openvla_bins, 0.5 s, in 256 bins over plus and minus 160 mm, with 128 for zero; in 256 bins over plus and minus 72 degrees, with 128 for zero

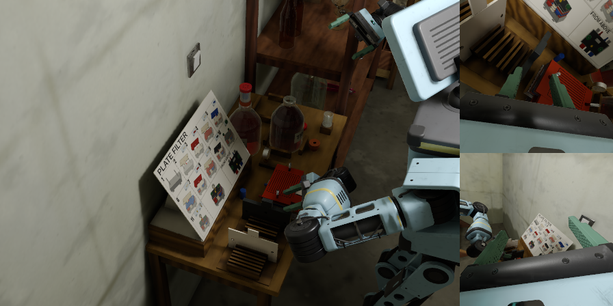R 350 -344 1712, -81 47 -37, -56 -81 20, 110. L 189 155 1832, -73 33 60, 3 -86 51, 50. Base. Camera 1544, 0 -71 -71

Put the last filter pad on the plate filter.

128 128 128 128 128 128 255 105 142 107 140 133 94 116 128 128 128
